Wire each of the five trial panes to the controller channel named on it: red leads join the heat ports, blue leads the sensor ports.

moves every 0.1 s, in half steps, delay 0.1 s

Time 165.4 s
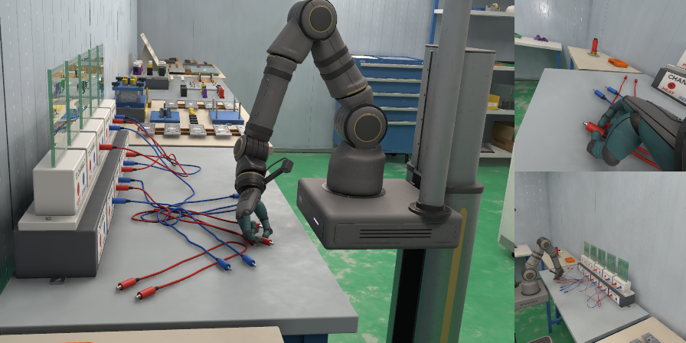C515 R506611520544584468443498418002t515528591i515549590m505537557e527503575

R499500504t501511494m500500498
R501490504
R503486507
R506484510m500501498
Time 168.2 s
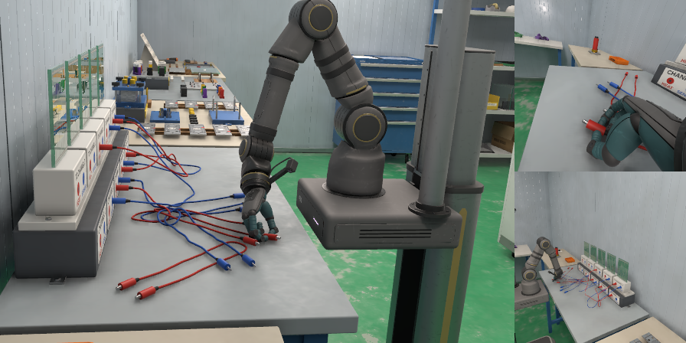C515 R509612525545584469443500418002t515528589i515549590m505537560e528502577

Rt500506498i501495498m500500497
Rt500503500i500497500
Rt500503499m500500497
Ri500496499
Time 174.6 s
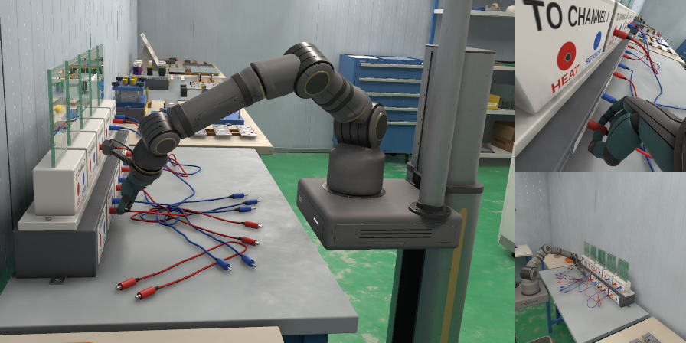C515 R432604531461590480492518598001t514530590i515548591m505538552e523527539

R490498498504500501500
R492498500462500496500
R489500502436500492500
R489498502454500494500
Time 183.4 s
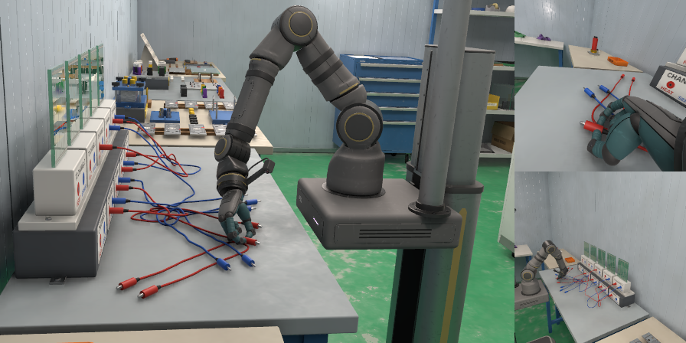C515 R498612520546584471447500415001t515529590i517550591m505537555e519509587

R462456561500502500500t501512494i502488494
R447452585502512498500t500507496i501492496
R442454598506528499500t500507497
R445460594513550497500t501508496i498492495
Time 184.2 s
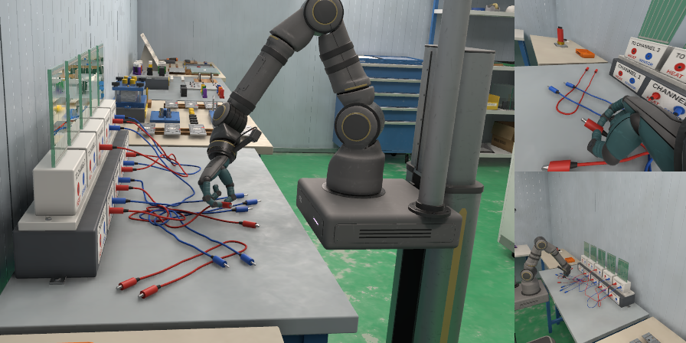C515 R484599543535587464418510444001t515529590i516549592m505538553e539497586

R472484551527586481500t500508496i500492495
R473486549525584481500t500507497i500493496
R474486545521582480500t500509495i501491495
R474486545517584479500t501511494i502489493
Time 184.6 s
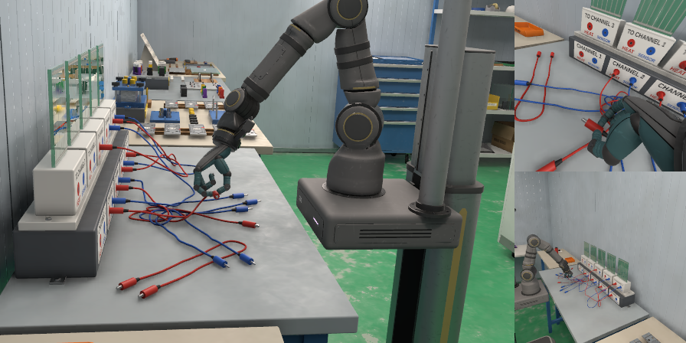C515 R480597550527589463404523484001t515529590i515549592m505538553e546495583

R474484545513588478500t502513493i503487492
R473486547511590480500t501513493
R473486549508592481500t501511494i503489493
R475488550506594483500t500509495i502490494
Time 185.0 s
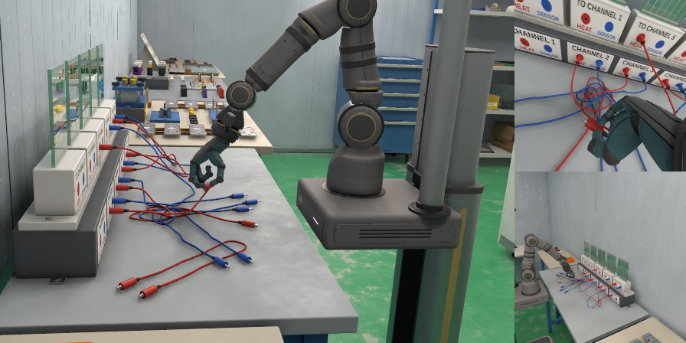C515 R476595557520589459411534531001t515529590i515549592m505538553e550495581

R477488548503594486500t500507496i500492496
R479488549502594490500t501510495i498491495
R480488545501594496500t501511494i501489493
R480490545502596500500t502512493i502487492
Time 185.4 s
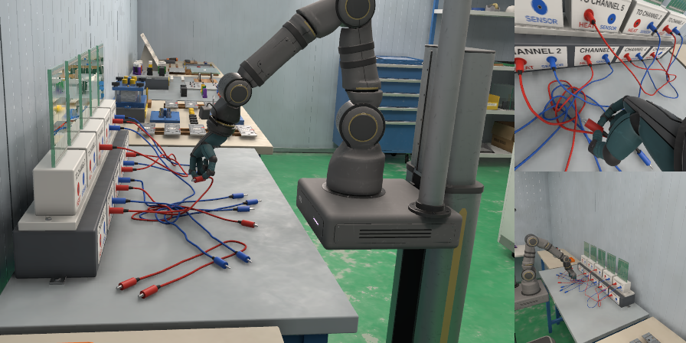C515 R471593565502589454446540574001t514530590i516549592m505538553e548495581

R481490541502596502500t502514493i503486491
R483490539505594505500t502515491i503484489
R483490539508594508500
R484490537514592509500
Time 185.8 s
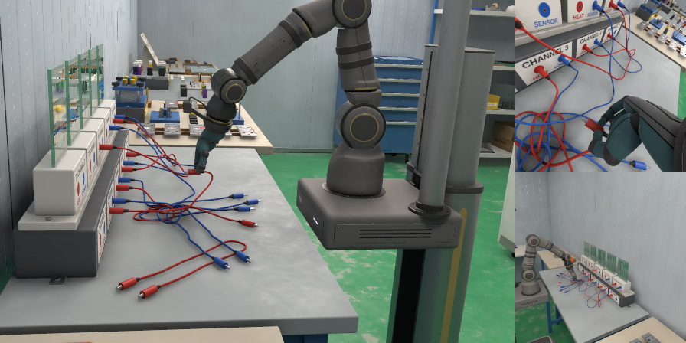C515 R467591572478589460491539592001t514530590i516549592m505538553e545496580

R482490535518592510500
R483490533523590509500
R483492531525590507500
R484494527523580505500
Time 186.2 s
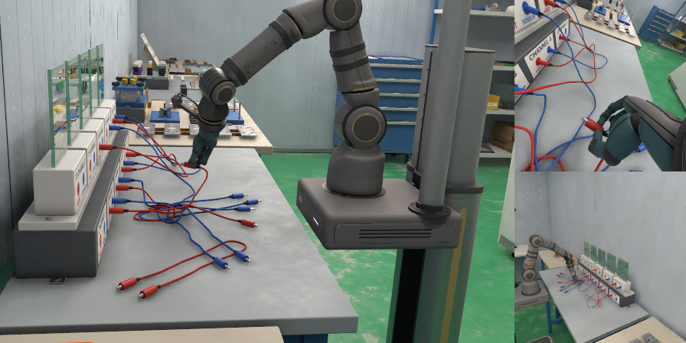C515 R464590578461590482531531590001t514530590i516549592m505538553e540497579

R487496524522566503500e449528450
R488498520520556500500e461530424
R488496518521552498500e466540401
R485492521524562495500e457560386
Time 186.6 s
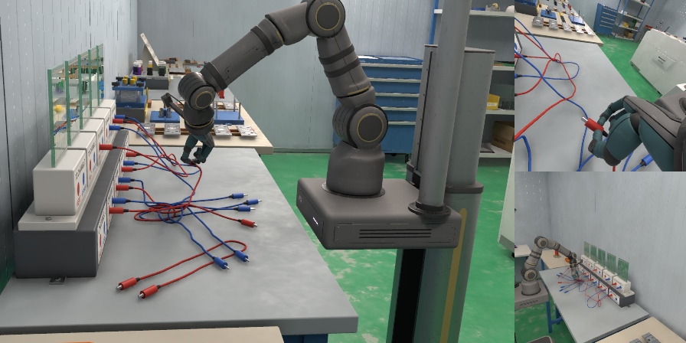C515 R462589583458590511565522573001t514530590i516549592m505538553e531501572

R482490527528572494500t501513493i501487492e441588385
R479490530531580490500t501512494e424614396
R477490532529582488500t501510494i501489493e412634424
R478494534523582487500t502512493i500488492e407644457
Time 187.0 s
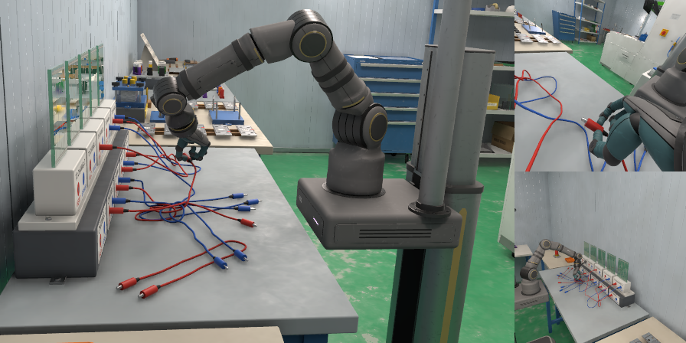C515 R460588588471588538589510545001t513530590i518549592m505538553e522513555

R484498537515574487500t502513492i500487491e412638489
R489500549508550492500t503515491i500485490e436596511
R495502558
R497500569
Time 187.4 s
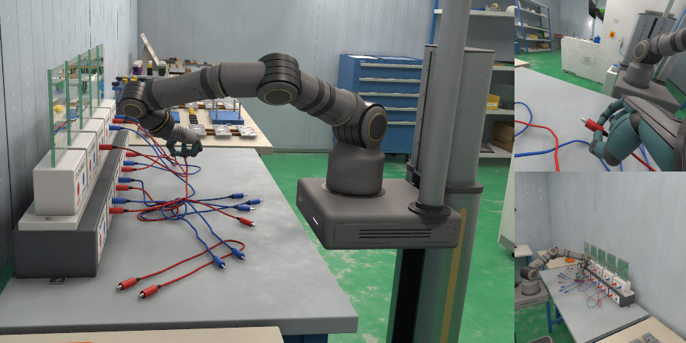C515 R458587595498584554600500504001t513530590i515549592m505538553e507536551

R499500571t502511495i502488493
R498498573t502506497i502492496m500500499
R499500571t501506497
R499500571t502507496i497494496
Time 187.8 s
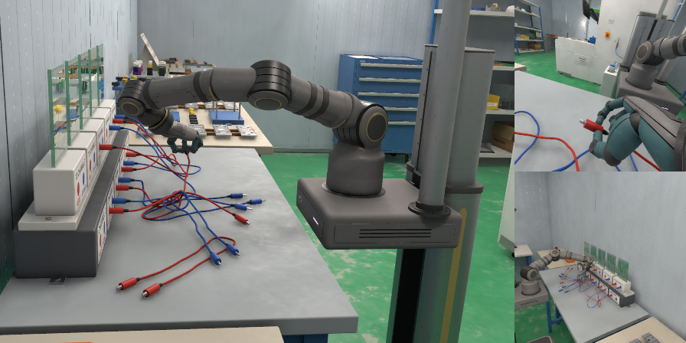C515 R458588605499584554600500502001t513529590i520548592m505538553e505537554

R499500571
R498498573
R499498571
R499498571
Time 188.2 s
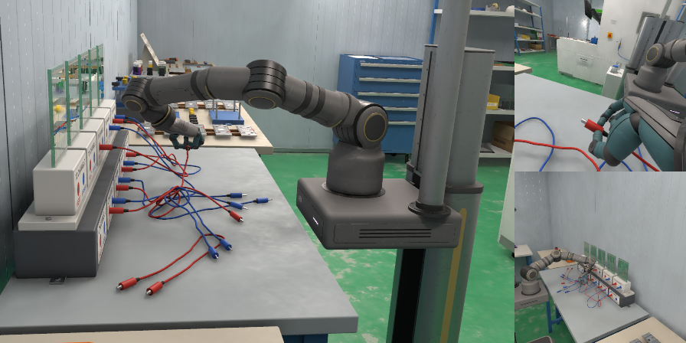C515 R458588618499584554600500502001t513529590i516549592m505538552e502537560

R499500571
R499500571
R499500571
R499500571
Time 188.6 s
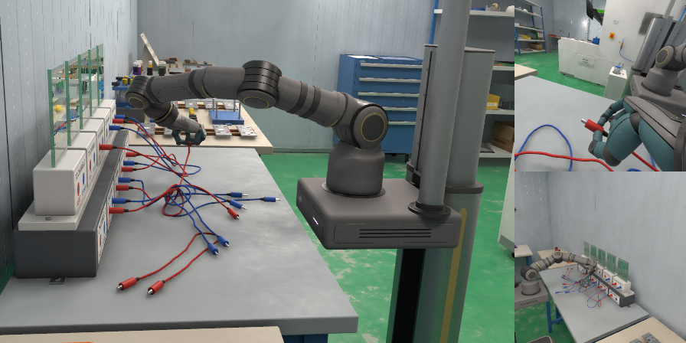C515 R457588628499584554600500502001t513529590i516549592m505538552e500538565

R499498561
R499498531
R500500502
R500500490
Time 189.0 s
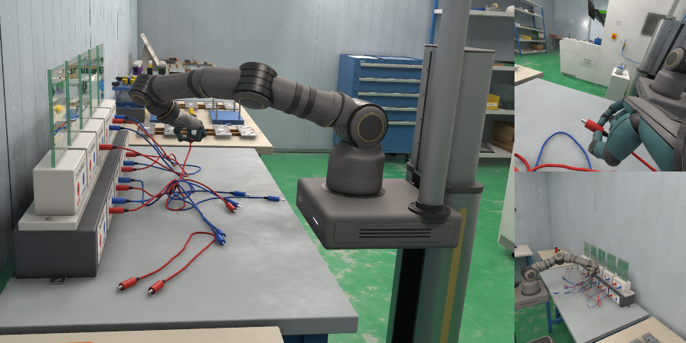C515 R457587638499584554600500502001t513529590i516549592m505538552e499539571

hold
hold
hold
hold
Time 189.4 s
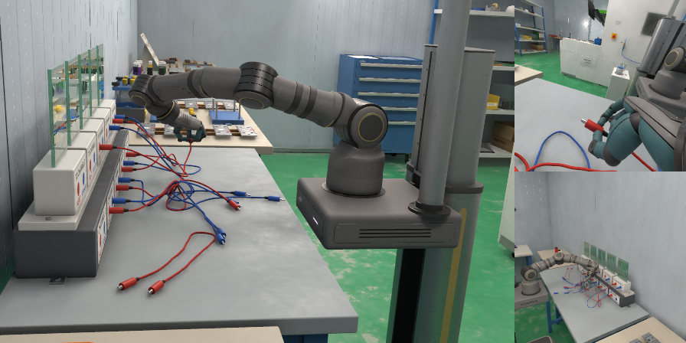C515 R457588636499584554600500502001t513529590i516549592m505538552e499539570

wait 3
R500490498500496500500
R497480497500488500500
R492462492498472500500
R483448484496458499500
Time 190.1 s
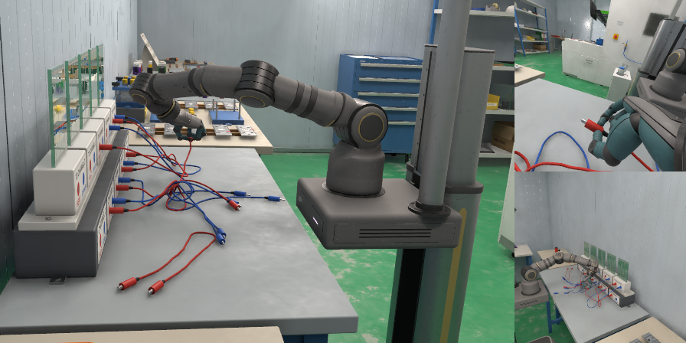C515 R457586636497584554600500506001t513529590i516549592m505538552e499538569

R471436475494442499500
R461434465493430496500
R450440458491420496500
R444450455489416494500
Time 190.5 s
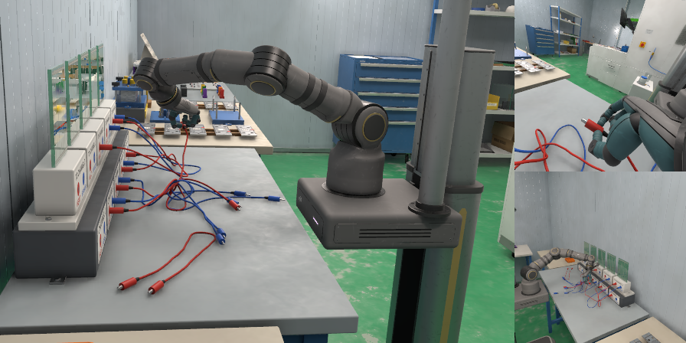C515 R452576631481586548593500537001t514529590i516549592m505538552e505530562

R438462454490414492500
R434476453492414492500t500507497i501492495m500500501
R428490454494414490500
R424502453494414490500
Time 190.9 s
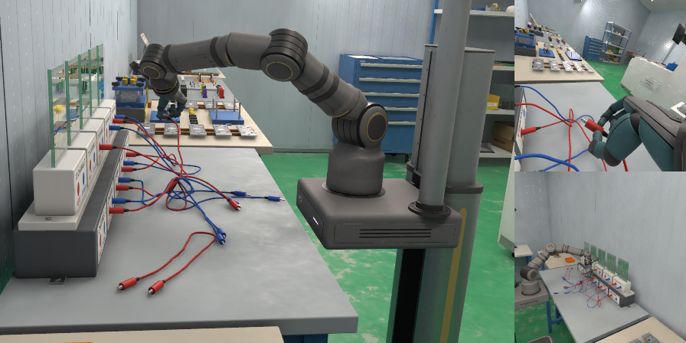C515 R441570623466589530565499576001t513529590i515549592m505538552e513521558

R422514454494416490500t501509496i502491495
R420524454496418491500t501510495i502489494
R423532461498426491500t501512494i502488492
R426536465497434493500t502514493i503486491
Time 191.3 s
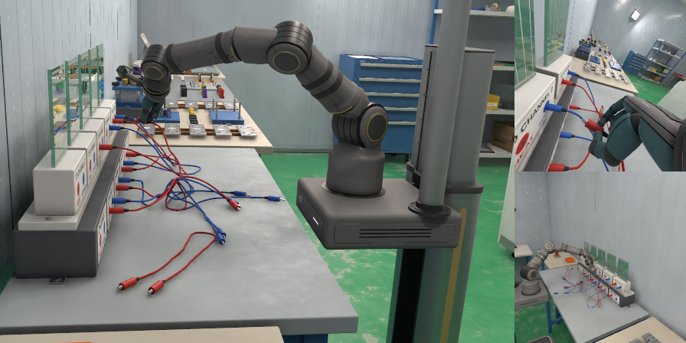C515 R428573615462592510523499597001t513529590i515549592m505538553e515518559

R438534476499448496500t502515492i502485490
R450530485498462498500t502516491
R467520493500476498500
R480510496t502514492i501486491
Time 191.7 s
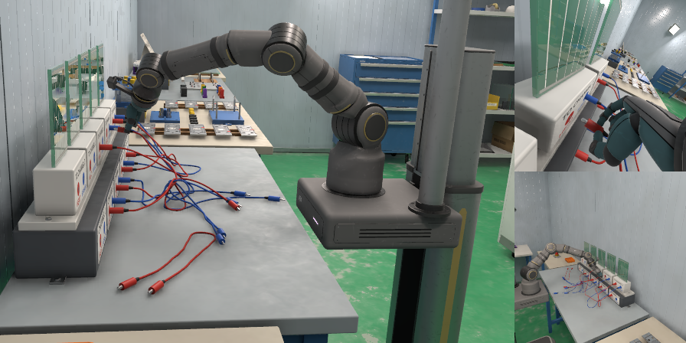C515 R418578610464593499494499600001t512530590i517549592m505538553e513519562

R490504500500494500500t502509495i501490494m500500499
Rt501506497i500493496
hold
Ri498494496
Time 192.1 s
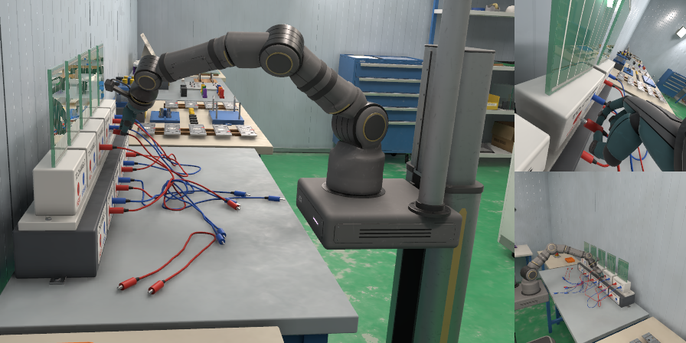C515 R416579610464593497490499599001t512529590i518549592m505538552e512519563

Ri500493496m500500501
hold
hold
hold
R502500500
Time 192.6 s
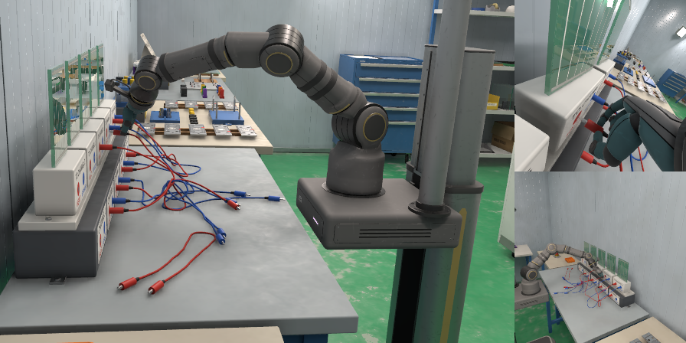C515 R416579610464593497490499600001t512529590i516549592m505538553e512519563

hold
hold
hold
hold
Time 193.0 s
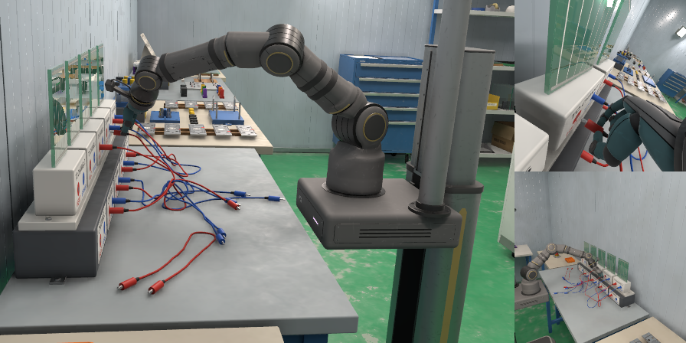C515 R417579610464593497490499600001t512529590i516549592m505538553e512519563

R500502502498502500500
R498504502498506500500
R494504501
R490504500
R488500499
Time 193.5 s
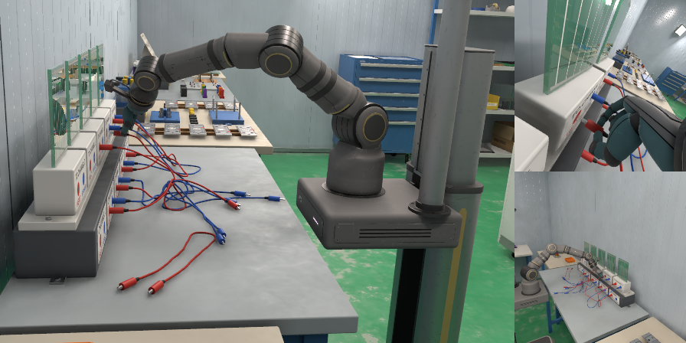C515 R416580610464593497493500600001t512529590i516549592m505538553e511521563

R488500499
R490498498
R494496499
R494494499
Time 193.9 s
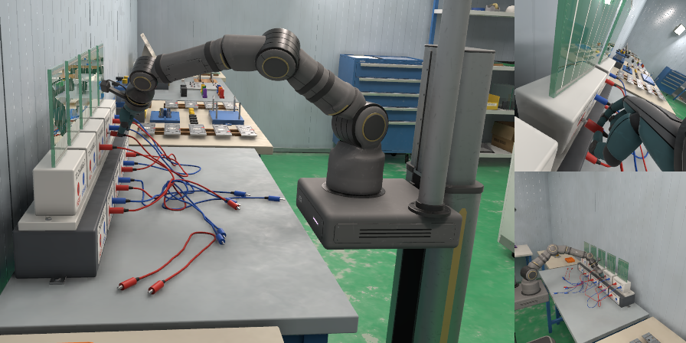C515 R415580610464593497493500600001t512529590i516549592m505538553e510522564

R496492499t502508496i501492495
Rt502510495i501490494
Rt503511494i502489493
R498498502t503513493i503487492
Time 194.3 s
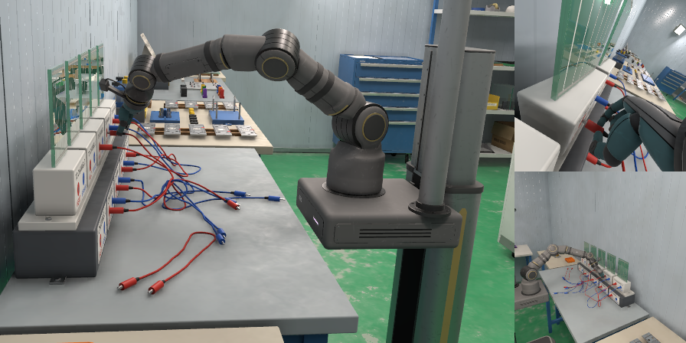C515 R414579609464593497493500600001t512529590i515549592m505538553e509522564

Rt503515492i503486491
Rt503516491i503485489
R498500502
R494500501490498498500t504518489i504483487
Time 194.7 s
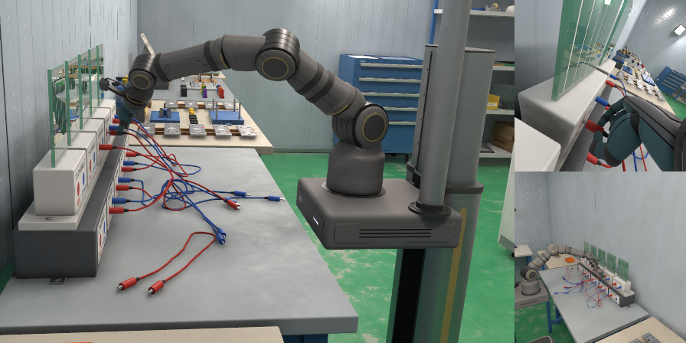C515 R414579609464593497493500600001t512529590i515549592m505538553e509522564

R487500501470494496500
R483500502450494493500
R485498505437494490500i504482487
R487496503456496495500
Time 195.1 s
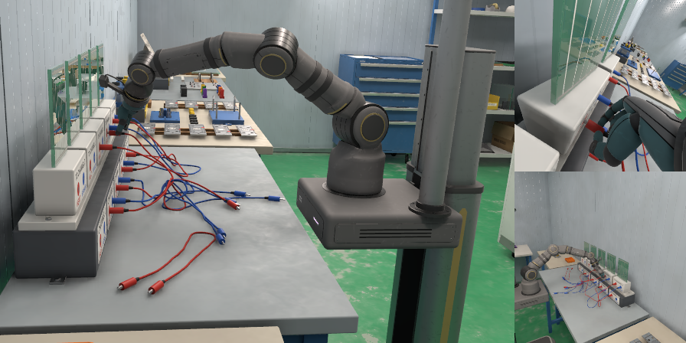C515 R413580609467593486491512599001t512529590i515549592m505538553e508521569

R488496499496498501500
R491498494538498506500
R490498492561500509500
hold
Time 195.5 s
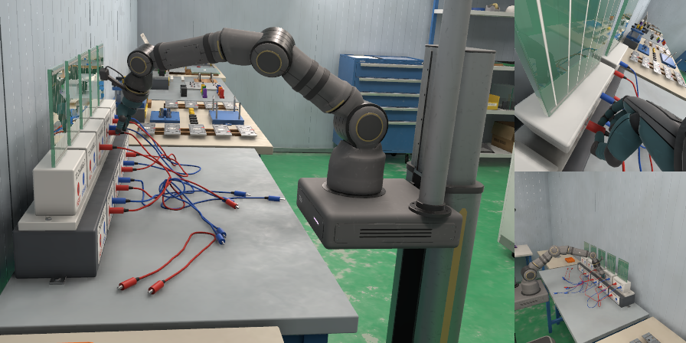C515 R413579610468592475491523597001t510530590i515549592m505538553e507521574

R489498495506498501500
R488498499464498496500
R489498504438498493500
R491496502
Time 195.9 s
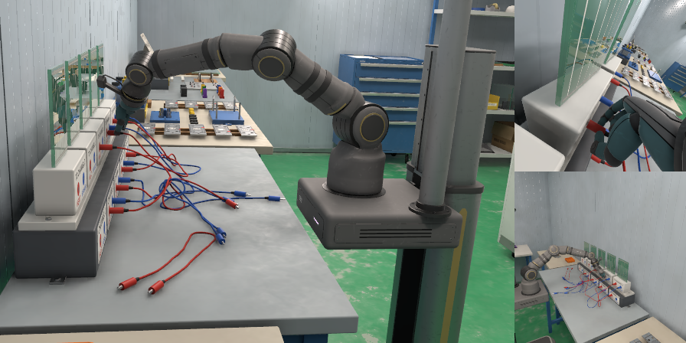C515 R412580609467593486490511599001t511530589i515549592m505538553e507522570

R492496498494498501500
R491498496536500506500
R491498494561500509500
R491496494559500509500
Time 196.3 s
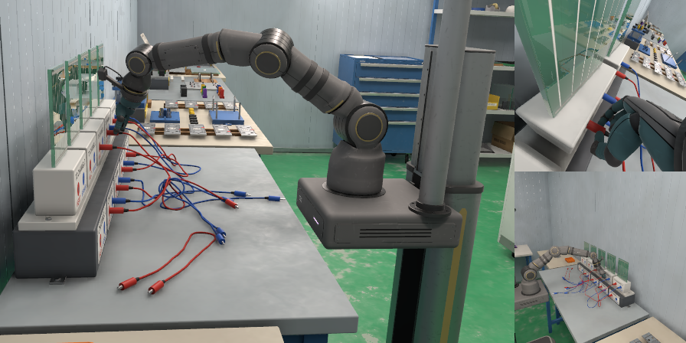C515 R412579609468591475490523597001t511530590i515549592m505538553e507522575

R491496494540498507500
R493496496
R498496500
R500498500
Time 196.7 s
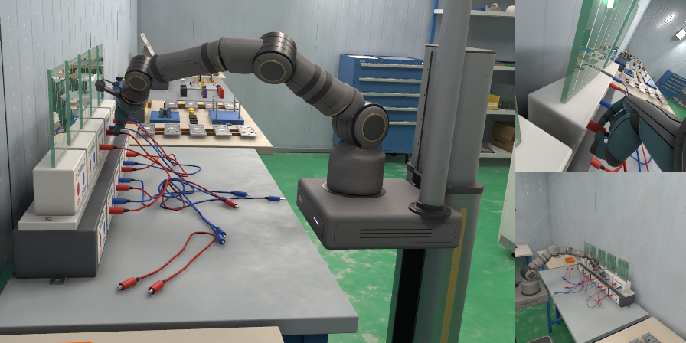C515 R412579609465594499490497599001t511530589i515549592m505538553e508524565

hold
R500498500
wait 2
R500498500t504514493i503486490
Rt501505498i501495497
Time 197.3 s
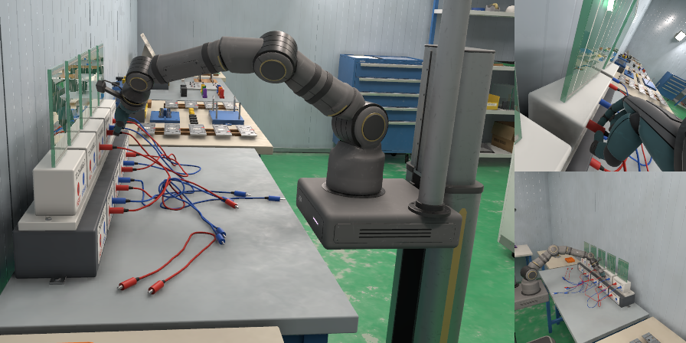C515 R412579609464593500490497599001t512530590i515549592m505538553e508523564

R502498500t500499500i500501500
R502496500t500498500
R504488501t500498500i500502500
R510474502t500497500i500502500
R521454505t500494500i499506499m500500501
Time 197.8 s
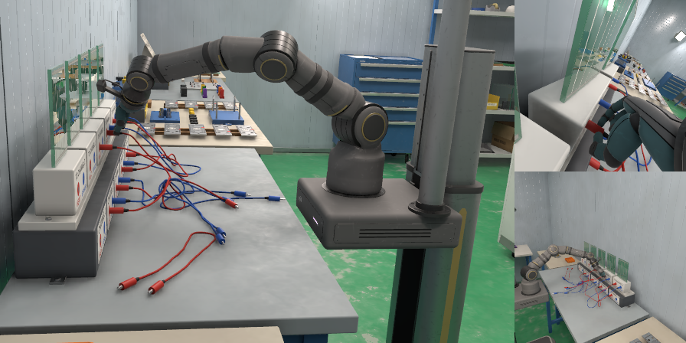C515 R412579609464593500489496599003t512528590i515551592m505538553e509523564

R536436506t501495500m500499505
R541434509t502496500m500498506
R540442507t502498501m500499506
R527462506m500500505
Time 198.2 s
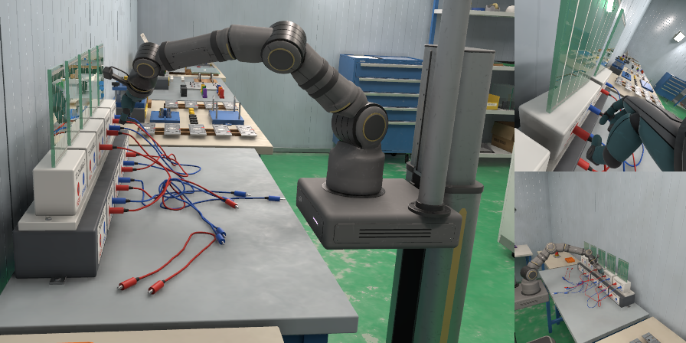C515 R417570610464593500489496599011t512523590i514556591m505537557e514517564

R516476503
Rt501500500
Rm500500501
hold
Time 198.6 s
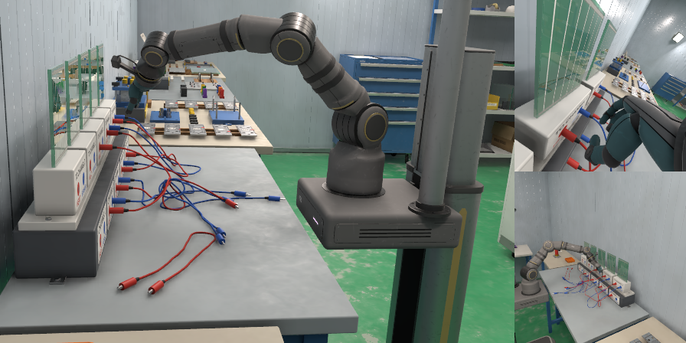C515 R420565611464593500489496599012t514522591i514557591m505536562e517513564

hold
B500504500
B500515500
B500531500
B500546500
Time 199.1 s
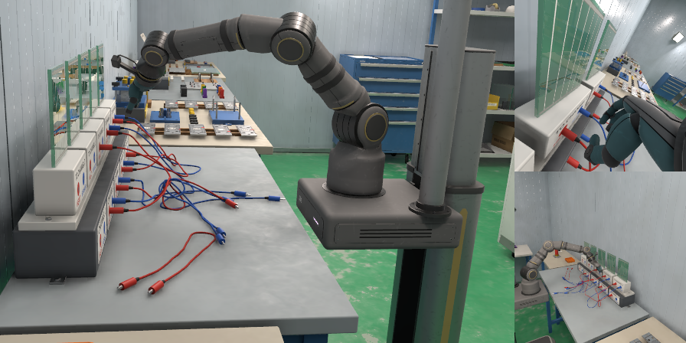C515 R421565609464593499489497599012t514522591i514557591m505536562e518513562

B500555500
B500556501
B500550501
B500539500
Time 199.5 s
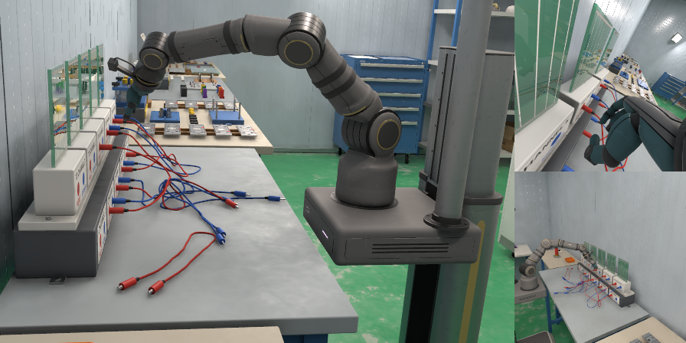C515 R424565588464593500489496599012t514522591i514557591m505536562e521513541

B500524500
R499500506500500500500
hold
hold
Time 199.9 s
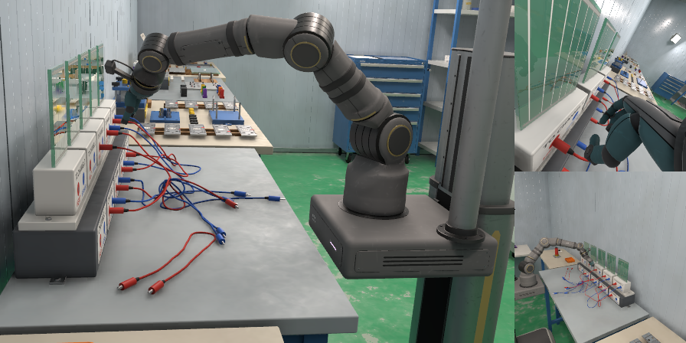C515 R425565576464593500489496599012t514522591i514557591m505536562e522513530

R500500500
hold
hold
R502498500498490500500t500502500i500498500
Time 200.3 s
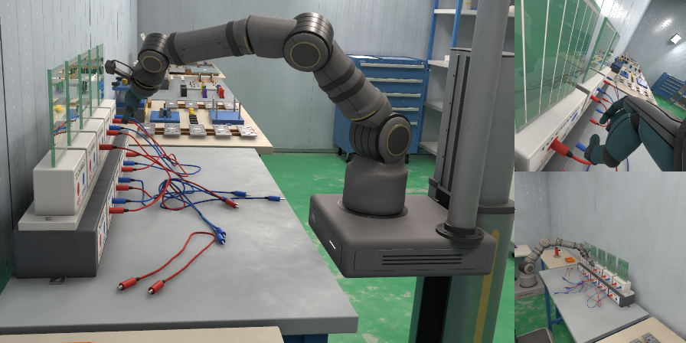C515 R425565577464593500489496599012t514522591i514557591m505536562e522513530

R505496497495480497500t500505500i500495500
R516496491488460491500
R526498483481442486500i500495500
R538498474476428480500i500495500
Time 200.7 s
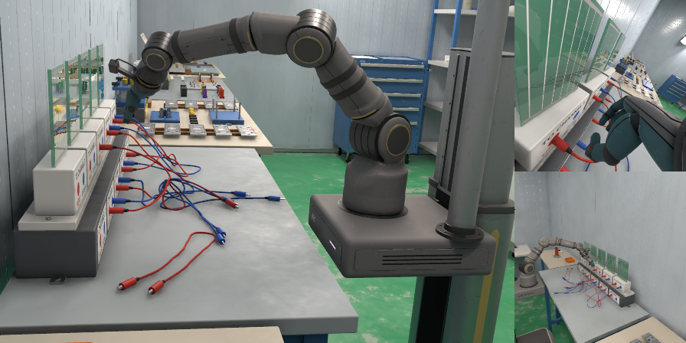C515 R426565576466594494480499598006t514526591i515553592m505536562e524510533

R545500465474418478500t500501500i500495500
R553504456480414479500t500502500i500497500
R558510451485410482500t500502500
R563516444490410492500t500503500i500499500
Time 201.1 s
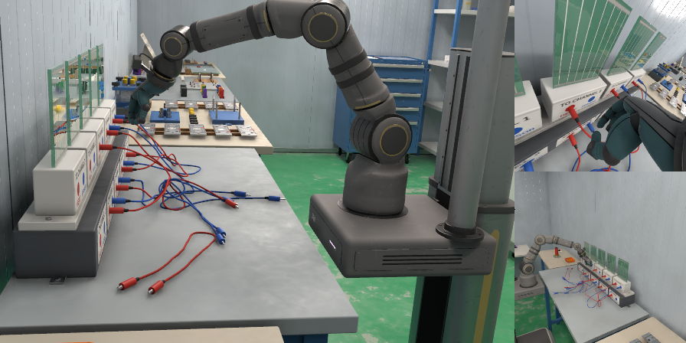C515 R435565569488594470438517576001t514528591i515548592m505536562e534501546

R569522439492410498500t500501499i500497499
R573530438492412510500t501507496i502492496m500500498
R578536435490414518500t500501499i500499499m500501500
R580544435485418523500t500501501i499503501m500500501
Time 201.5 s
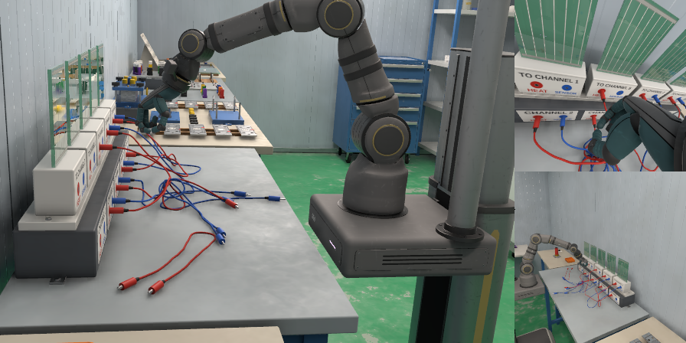C515 R445568560504593464411520542000t515531589i516545591m505536562e540498550

R580550433480422526500i499504502
R582558432476426525500
R585564430473432523500
R588574427476446515500
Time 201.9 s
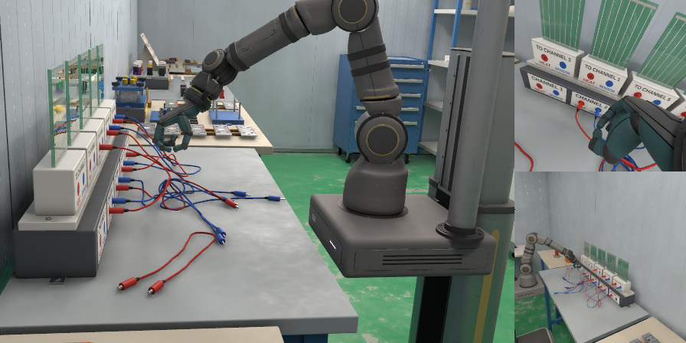C515 R458576549509591459400508498000t515532590i516547592m505536563e547496553

R588582423480460508500
R586588423485476503500
R579590429488488497500
R564580442
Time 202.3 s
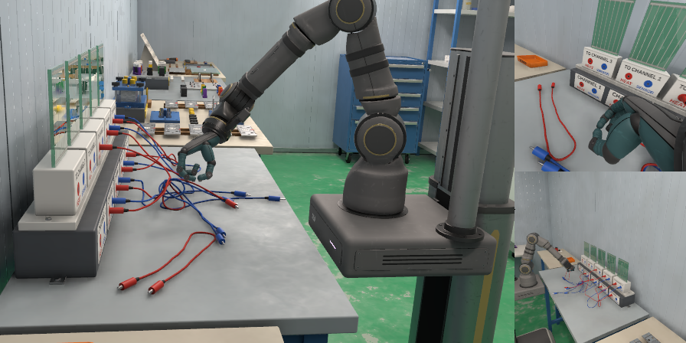C515 R474591535515586450404499471000t515532590i516547592m505536563e544497554

R549568455495500497500
R531548472
R516530483
hold
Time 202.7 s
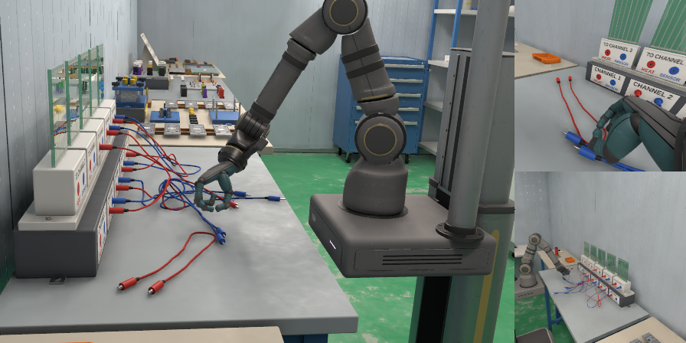C515 R482601528516584448405500470000t515532590i516547592m505536563e541498554

hold
hold
hold
R505502487
R510506473
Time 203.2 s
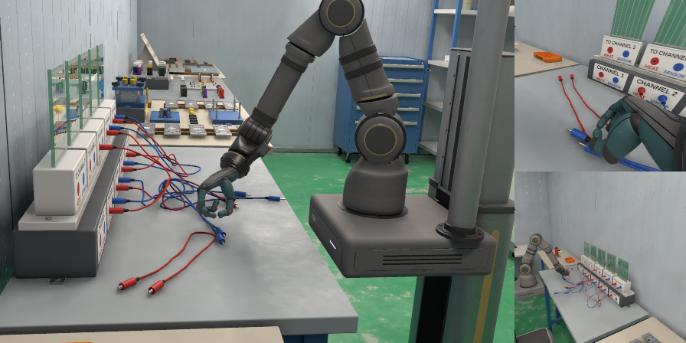C515 R483602527516584448405500470000t515532590i516547592m505536563e540499554

R515520460
R515530458t500497500i500503500
R511534468t500493500i499507500
R506530481
